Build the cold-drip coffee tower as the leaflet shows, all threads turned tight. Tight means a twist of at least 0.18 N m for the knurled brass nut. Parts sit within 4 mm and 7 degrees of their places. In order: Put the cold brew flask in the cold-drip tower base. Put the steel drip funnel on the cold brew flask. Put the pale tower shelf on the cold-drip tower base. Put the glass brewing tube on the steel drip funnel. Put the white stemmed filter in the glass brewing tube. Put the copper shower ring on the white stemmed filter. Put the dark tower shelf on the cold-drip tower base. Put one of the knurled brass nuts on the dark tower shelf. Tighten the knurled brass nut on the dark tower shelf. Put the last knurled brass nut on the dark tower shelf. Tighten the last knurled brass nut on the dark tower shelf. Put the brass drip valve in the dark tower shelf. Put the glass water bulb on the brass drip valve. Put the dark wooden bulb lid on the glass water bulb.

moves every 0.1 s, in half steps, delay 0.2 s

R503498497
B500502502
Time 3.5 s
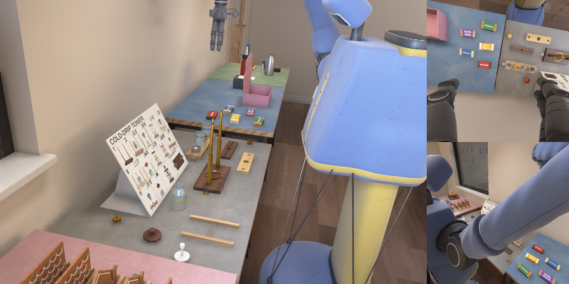C524 R508565693500600500485500401152t500408677i515590678m485590678e610471736

B499509507
R500496496 B499518514
B498528522
B497537529
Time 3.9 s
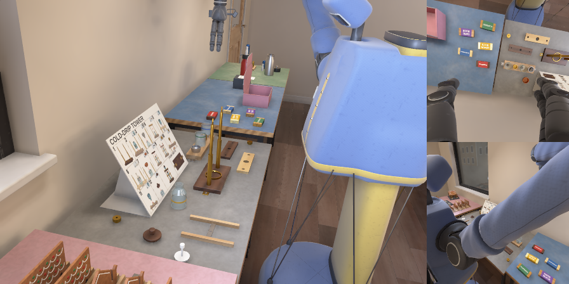C524 R505565687499600499487499401152t500408677i515590678m485590678e606471732

B496544535
B495551542
B494557547
B494563550
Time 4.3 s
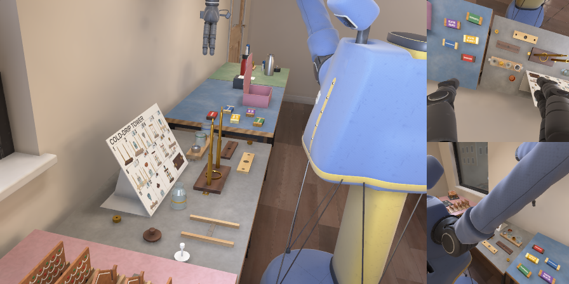C524 R496565659500600500495500400152t500408677i515590678m485590678e595471716

B493567553
B492570556
B492570557
B493572558
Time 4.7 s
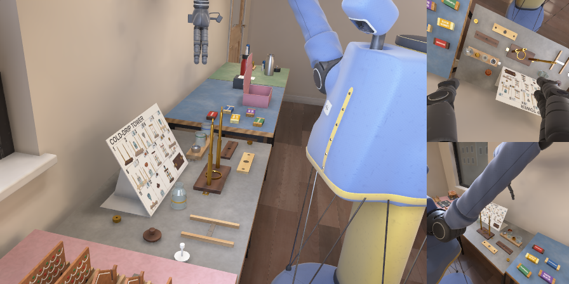C524 R486565609500600500510500401152t500408677i515590678m485590678e576471682

B493571557
B493567554
B493564552
B494560549
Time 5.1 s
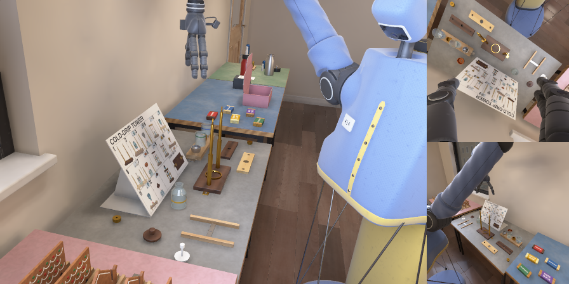C524 R484565552500600500527500404152t500408677i515590678m485590678e561471640

B494554544
B495547537
B497540531
B498530524
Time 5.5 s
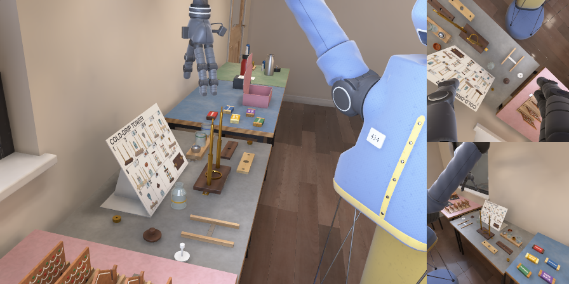C524 R490565502500600500541500409152t500408677i515590678m485590678e552471595

B498522518
B499512510
hold
hold
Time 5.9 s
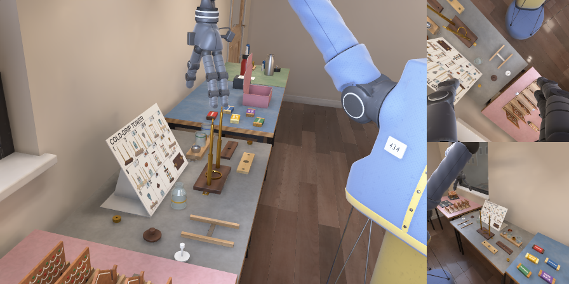C524 R494565485500600500546500411152t500408677i515590678m485590678e551471582

hold
hold
hold
R502502501t500507500i500493500m500493500
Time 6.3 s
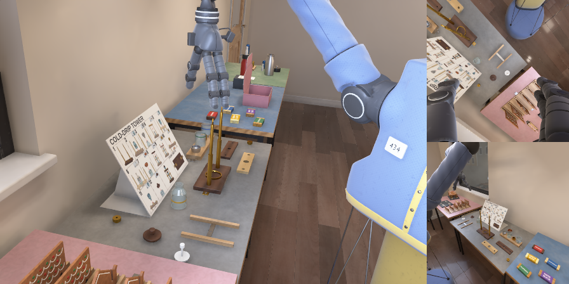C524 R494565485500600500546500411152t500408677i515590678m485590678e551471580

R500512506t500512500i500488500m500488500
R498522512t500511500i500489500m500489500
R494530515t500510499i500490499m500490499
R492540521500498500500t500507499i500489499m500489499
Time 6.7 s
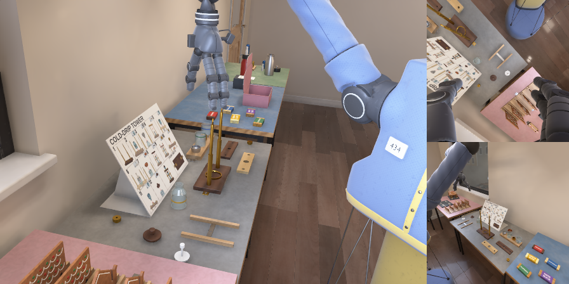C524 R494567485500600500546500411142t500417677i515581679m485581679e551472580

R491550524t500506500i500489500m500489500
R489558528t500506500i500488500m500488500
R487564529t500507500i500487500m500487500
R486566531500498500500t500508500i500488500m500488500
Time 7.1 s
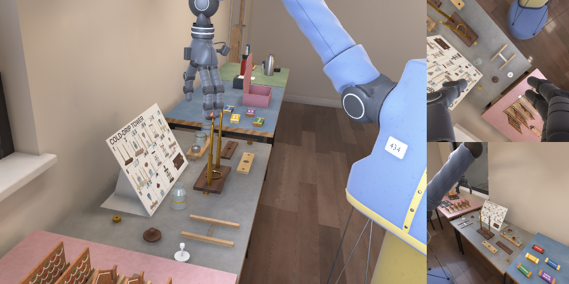C524 R491577490500600500547500412120t500426677i515569678m485569678e548476584

R486568531t500508500i500488500m500488500e473546530
R488568532t500508500i500488500m500488500e473548530
R488568532501498503500t500509500i500488500m500488500e477546527
R486566531t500509500i500488500m500488500
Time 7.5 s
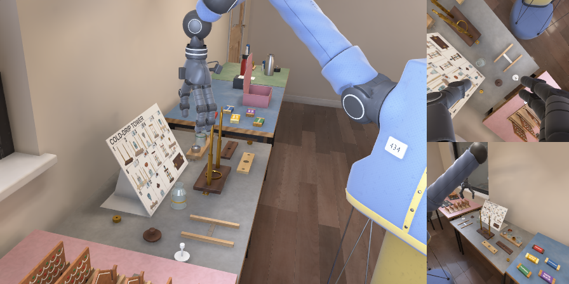C524 R487594498501600500547500412094t500436677i515552678m485552678e542486591

R487566529t500510500i500488500m500488500
R488566530t500510500i500488500m500488500
R488568532500498500500t500511500i500488500m500488500
R486568531t500512500i500495500m500495500
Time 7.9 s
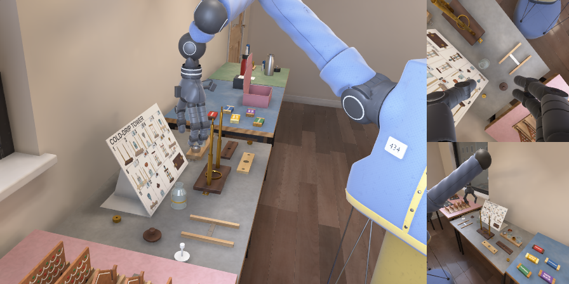C524 R484609504500600500548500412069t500447677i515539678m485539678e538494595

R486568531t500512500i500495500m500495500
R487566529t500512500i500498500m500498500
R488568530499498502500t500502500e482550525
R487568529t500509498i500491498m500491498e482552523
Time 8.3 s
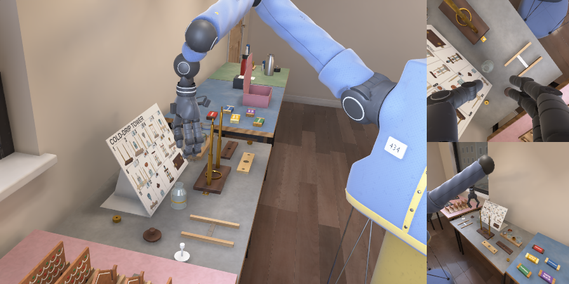C524 R481622510500600500549500413050t500459677i515532678m485532678e535500598

R487566529t500502500i500499500m500499500e482548519
R490562526t500510498i500494499m500494499
R492556521t500501501i500504501m500504501
R494548517499498502500t500501501
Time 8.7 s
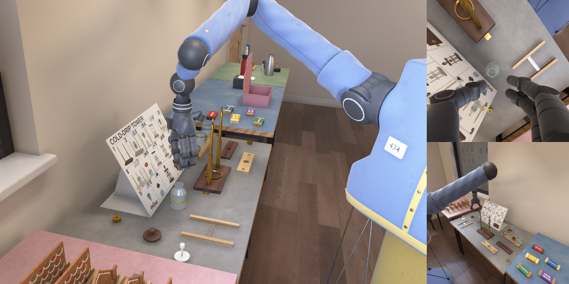C524 R477638517500600500550500413038t500467676i515527677m485527677e531511603

R495538513
R497524507
R501514503
R502506501
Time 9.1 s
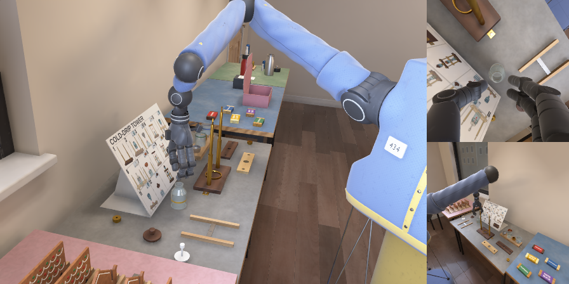C524 R475647520500600500551500414040t500468677i515530678m485530678e529516604

hold
hold
hold
hold
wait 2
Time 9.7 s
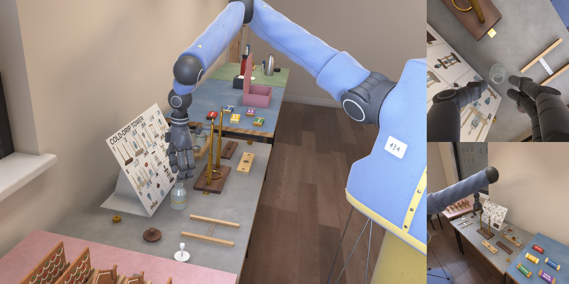C524 R475649521500600500551500414040t500468677i515530678m485530678e529516604

R505494498
hold
hold
R503496499
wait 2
R504506501
R503520503
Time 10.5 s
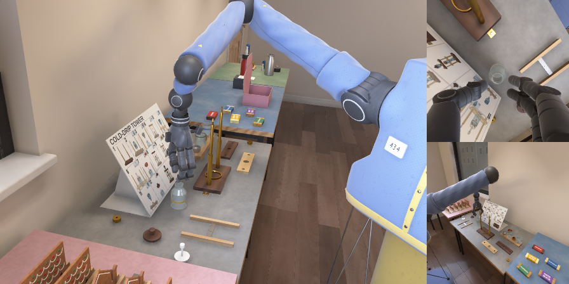C524 R476648520500600500551500414040t500468677i515530678m485530678e529516604

R503534503
R503544503t500503500i500498500m500498500
R502540501t500511500i500490500m500490500
R504530500t500503499i500498500m500498500
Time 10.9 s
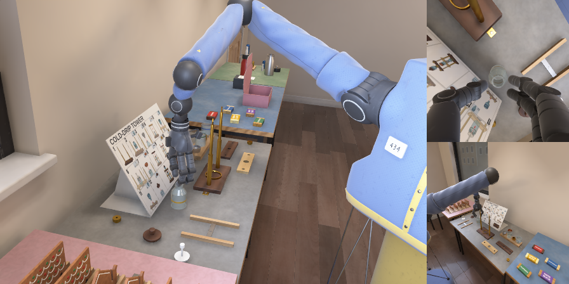C524 R476655521500600500551500414039t500468677i515530678m485530678e527519603

R503512499t500502500i500499500m500499500
Rt500505500i500495500m500495500
R503496499t500505500i500495500m500495500
Rt500506500
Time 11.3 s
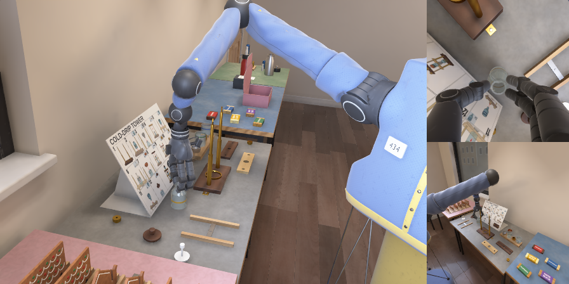C524 R476660521500600500551500414031t500473677i515526678m485526678e525520603

R503498499t500502499i500499499m500499499
Rt500507497i500496498m500496498
Rt500511495i500493497m500492497
Rt500512495i500492497m500491497
Rt500511496
R503486499i500492498
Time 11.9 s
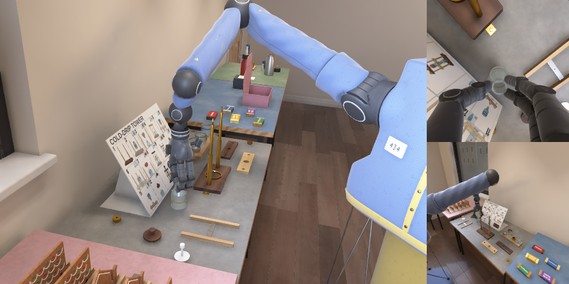C524 R476660521500600500551500414022t500478676i515522678m485523678e525521603

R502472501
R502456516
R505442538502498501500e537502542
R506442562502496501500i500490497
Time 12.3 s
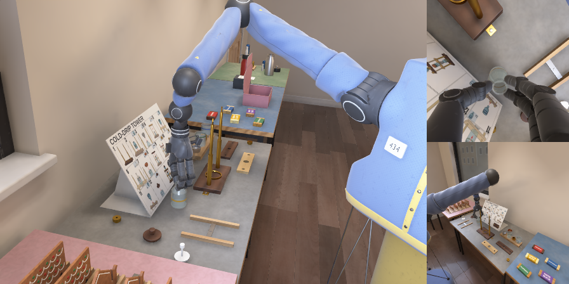C524 R476657522500600500551500414021t500479676i515522678m485522677e528519605

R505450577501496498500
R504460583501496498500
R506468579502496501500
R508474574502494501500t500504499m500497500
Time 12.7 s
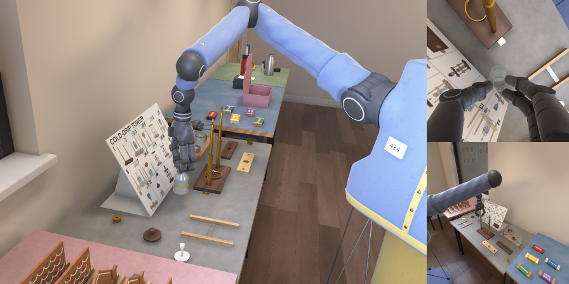C524 R477646535500600499553500415012t500484674i515519677m485517676e540523619

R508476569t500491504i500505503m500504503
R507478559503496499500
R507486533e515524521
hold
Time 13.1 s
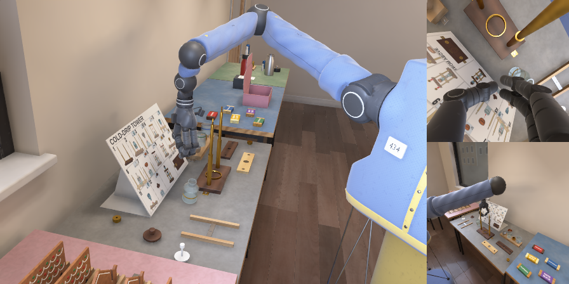C524 R478641549499600499555500417003t500488673i515514676m485515676e548530628

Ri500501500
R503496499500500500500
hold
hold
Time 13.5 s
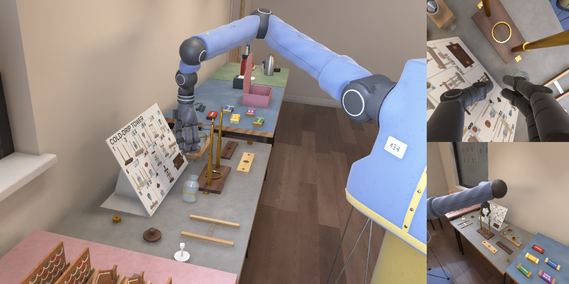C524 R478640553500600500556500417016t500480676i515519678m485518678e550532631

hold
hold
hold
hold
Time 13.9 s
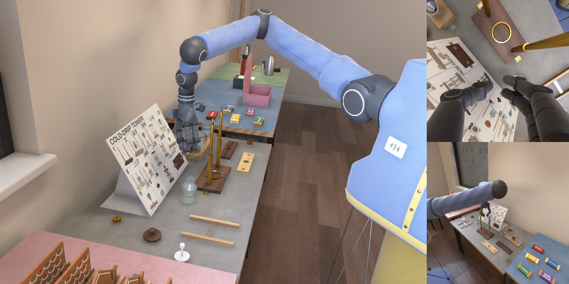C524 R478640553500600499556499417017t500479676i515519678m485518678e551533631

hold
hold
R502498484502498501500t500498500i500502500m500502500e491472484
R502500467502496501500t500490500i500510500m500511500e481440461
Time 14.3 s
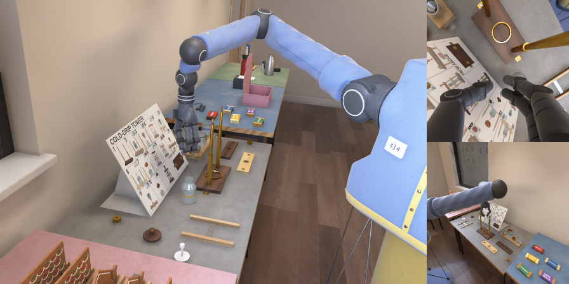C524 R478640553500600499556499417017t500479676i515519678m485518678e551533631

R503506441503494499500t500489500i500511500m500512500e464440448
R508514424500494500500e456462447
R520526420498494499500i500505500e457482456
R531530431497494501500
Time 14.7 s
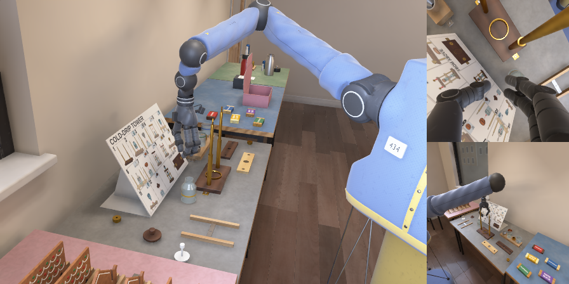C524 R478641544500600501559501419034t500470677i515527678m485528678e544520620

R532528455
R525524475
R514512492
hold
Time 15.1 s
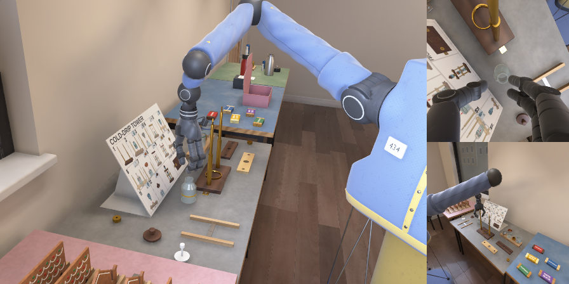C524 R483647533500600501561501421040t500468677i515530678m485531678e538518615

hold
R503498499
hold
hold
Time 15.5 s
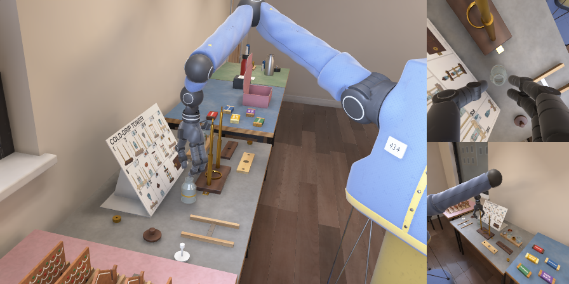C524 R484649532500600500561500421040t500468677i515530678m485531678e538520615

R503496499
hold
R503498499
R503510499
R503522499
R503534499
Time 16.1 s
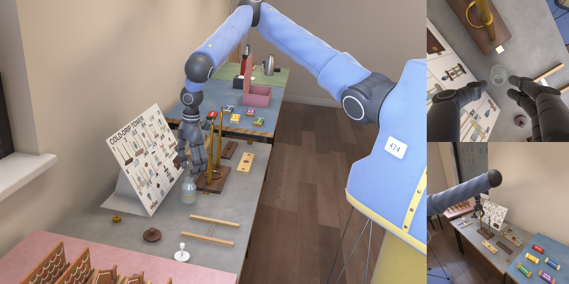C524 R484650531500600500561500421040t500468677i515530678m485531678e538520615

R501540498t500504500i500496500m500496500
R503534499t500511500i500489500m500488500
R502522501t500503499i500497499m500497499
Rt500502500i500497500m500498500
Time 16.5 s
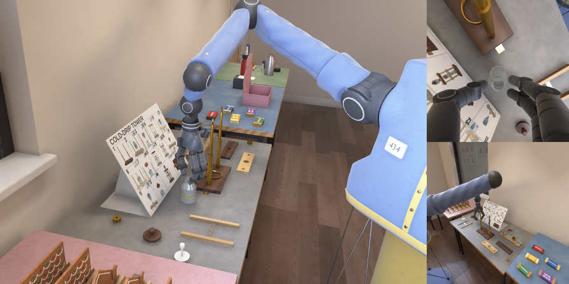C524 R484658531500600500561500421037t500470676i515529678m485529678e535522614

R503500499t500501500i500499500m500499500
Rt500506499i500495499m500494499
Rt500511497i500492498m500491498
Rt500499500i500499500m500499500
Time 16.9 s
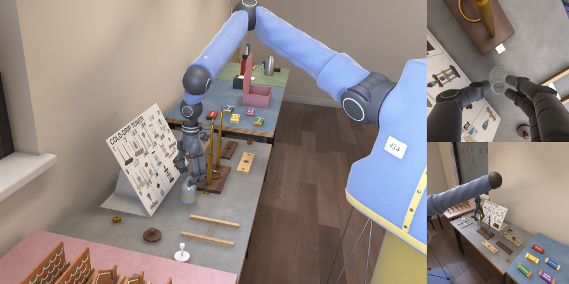C524 R484660531500600500561500421027t500475676i515524678m485524678e534523614

Rt500503499i500498499m500497499
Rt500507498i500495499m500494498
Rt500511496i500493497m500492497
R503494499i500493498
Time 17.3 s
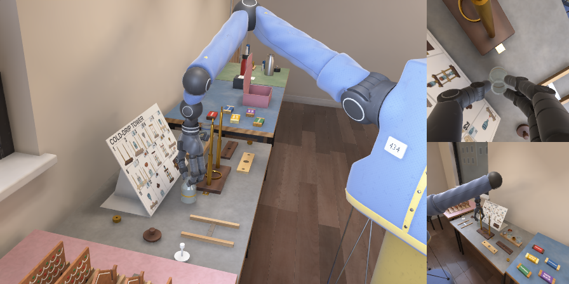C524 R484660531500600500561500421023t500476676i515522677m485522678e534524614

R503482499t500510497i500493498m500491498
R497464501
R484446513500498500500
R473436532500496500500m500491497
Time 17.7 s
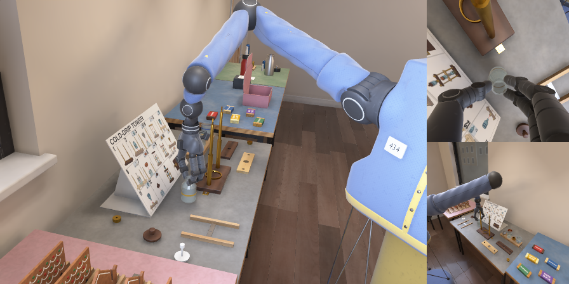C524 R484657532500600500561500421021t500478676i515521677m485522678e535522614

R471440558500496500500
R479448578
R490460582502498501500e546530552
R499466575
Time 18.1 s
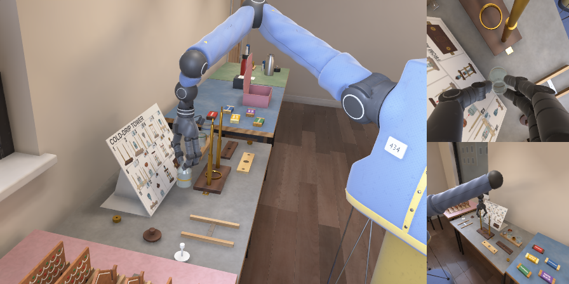C524 R478645543500600499563499423021t500478676i515521677m485522678e544523622

R505472566503498499500e541506533
R510474564e544462513
R520472565e554424499
R530470567502498501500e564406490
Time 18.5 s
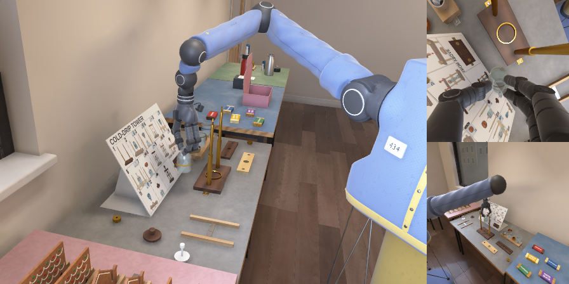C524 R478640558500600499564499424021t500478676i515521677m485522678e554523630

R534470569e566416491
R548470564e572428496
R564472557e579448507
R576476542
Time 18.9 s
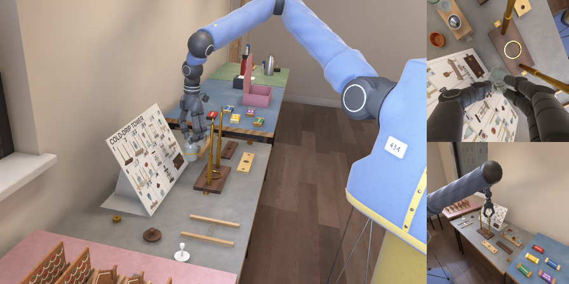C524 R484635570500600500565500424021t500478676i515521677m485522678e565508628

R578484519
R574500496503502499500
R561522476501506498500
R546536470501506498500
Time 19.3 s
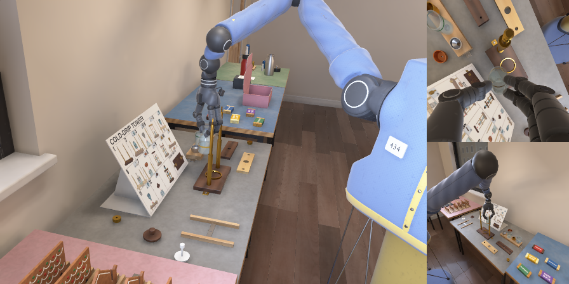C524 R499631577499600500565500424021t500478676i515521677m485522678e583499631

R526536476501504498500
R515528484500504500500
R505512491
hold
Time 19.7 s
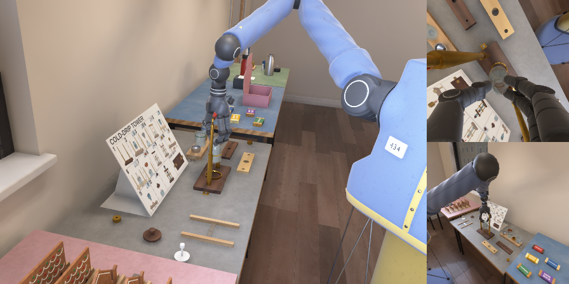C524 R507639572500600500562500422021t500478676i515521677m485522678e584502633

hold
hold
R503498499
hold
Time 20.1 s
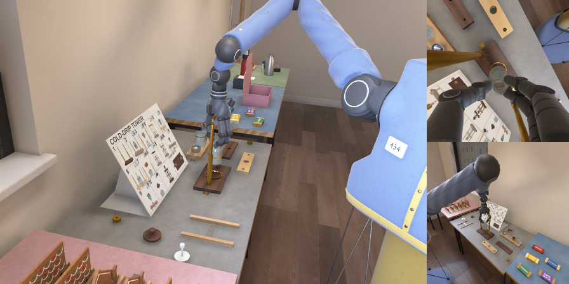C524 R507640572500600500561500421021t500478676i515521677m485522678e583503633

hold
hold
R503508499
R503522499
R500540500
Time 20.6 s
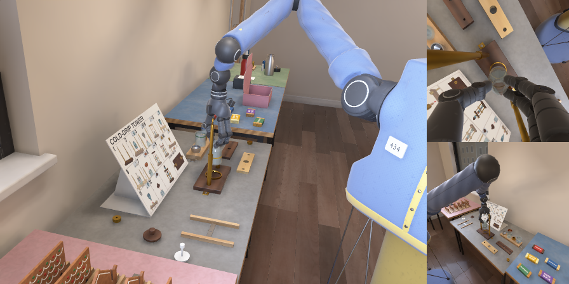C524 R507641572500600500561500421021t500478676i515521677m485522678e582504633

R500548500
R502544501
R503532499
R503520499
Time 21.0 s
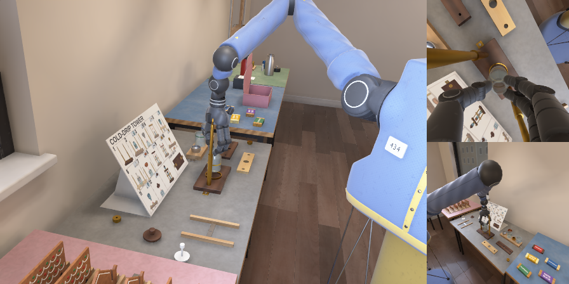C524 R507649572500600500561500421021t500478676i515521677m485522678e579508635

R503514499
R503512499
R501510498t500507498i500495499m500493498
Rt500503499i500498499m500498499
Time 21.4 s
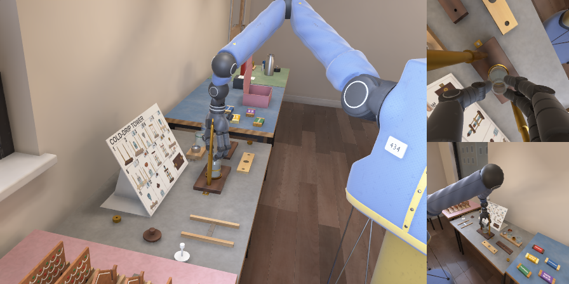C524 R507655572500600500561500421021t500478676i515521677m485522678e576512636

R503498499t500499500i500501500m500501500
R503500499t500498500i500502500m500502500
Rt500497500i500504500m500503500
Rt500496500i500504500m500504500
hold
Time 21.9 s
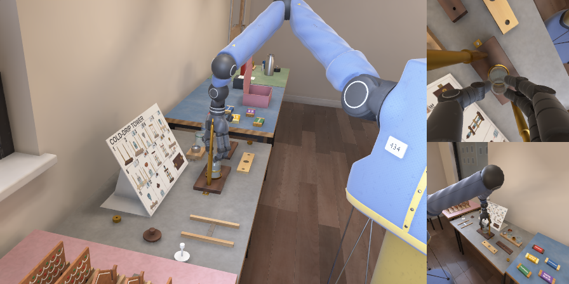C524 R507656572500600500561500421024t500476676i515522677m485523678e575513636

Ri500502500
Rt500499500i500502500
Rt500499500m500501500
hold
hold
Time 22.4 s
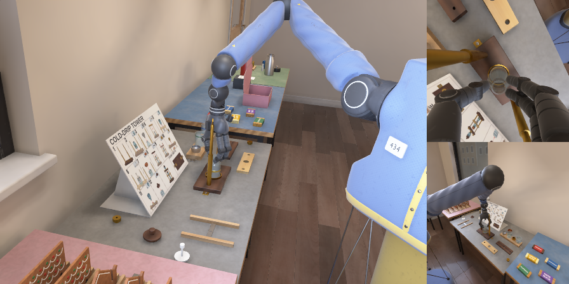C524 R507656572500600500561500421033t500472676i515527677m485527678e575513636

R503482499i500501501
R503466499
R503446497500498500500
R505430498t500495500i500504500m500505500
R503420503500496500500t500489500i500510500m500511500e538450485
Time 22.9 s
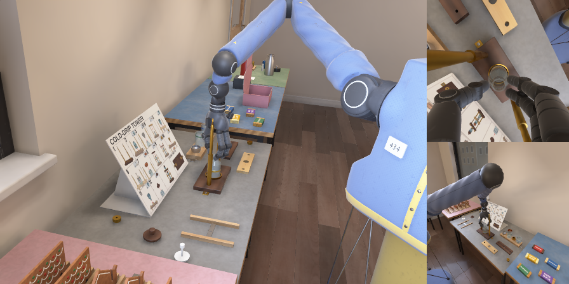C524 R507650572500600500562500421034t500471676i515528678m485527678e578510635

R498420512500494500500i500510500
R484434524
R470454540
R449484555
